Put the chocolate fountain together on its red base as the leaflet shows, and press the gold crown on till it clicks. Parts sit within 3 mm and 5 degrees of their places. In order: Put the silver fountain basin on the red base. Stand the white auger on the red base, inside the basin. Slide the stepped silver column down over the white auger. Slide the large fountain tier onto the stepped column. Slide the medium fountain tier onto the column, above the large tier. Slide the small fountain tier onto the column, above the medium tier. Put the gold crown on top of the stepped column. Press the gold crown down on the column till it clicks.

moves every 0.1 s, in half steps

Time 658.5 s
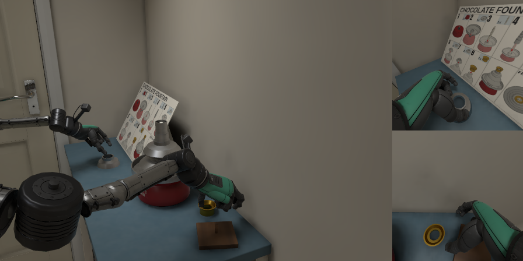C519 R516625453499592540600500504078t515500625i524593625m506593625r490540566l479539559e444572362 L410624550559581502503501400044t515494624i515413625m507456574r490460566l479461560e298587508

hold
hold
L499510502499500502500t500497500i500504500
L500524503t500495500i500506500
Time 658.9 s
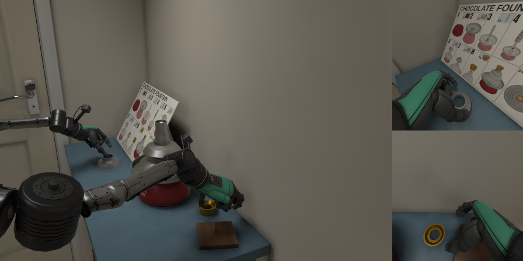C519 R516625453499592540600500504078t515500625i524593625m506593625r490540566l479539559e444572362 L410625550558581502503500400042t515492624i515415625m507456574r490460566l479461560e299587508

L500534503499500502500i500506500
L500534503t500496500i500506500
L500528500t500496500i500505500
L500520500i500505500
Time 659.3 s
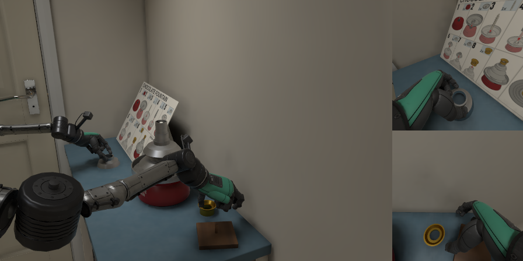C519 R516625453499592540600500504078t515500625i524593625m506593625r490540566l479539559e444572362 L410632551558582502503500400033t515487624i515422625m507456574r490460566l479461560e299590507

Lt500496500i500505500
L498502499t500496500
Lt500496500i500504500
Lt500496500i500504500
L500500500t500496500r500500499
Lt501486498i502513498m500500498r500500497l500500498
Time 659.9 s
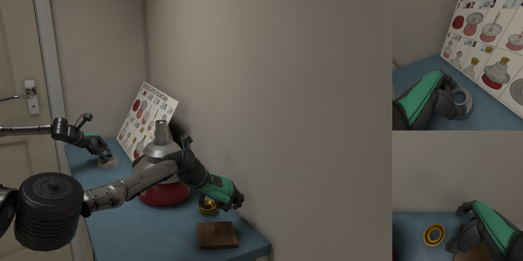C519 R516625453499592540600500504078t515500625i524593625m506593625r490540566l479539559e444572362 L410632550558582502503500400027t515483625i515427625m507456574r490460566l479461560e299591506

Lt502477495i503521494m500500497
Lt502475494i503523493m500500497r500500497l501500497
Lt502473493i503525492m500500497r500500497
L500486500m500500497r500500497l501499498
